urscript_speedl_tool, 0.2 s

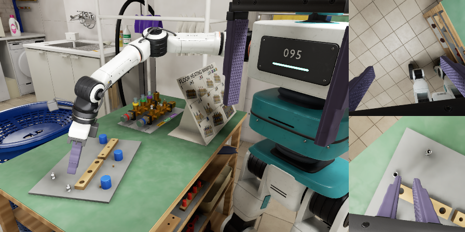R -308 450 624, -31 95 -4, -16 0 99, 23. L 125 121 288, 0 100 0, -55 0 83, 128. Base. Camera 1328, 0 41 91, 100 -1 0

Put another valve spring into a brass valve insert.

speedl(in_tool([0.043, -0.102, 0.058, 0.06, 0.07, -0.14]), a=5) # right
rq_move(209) # right
speedl(in_tool([0.000, 0.000, 0.000, 0.00, 0.00, 0.00]), a=5) # left
rq_move(0) # left
set_base([0.000, 0.000, 0.00])
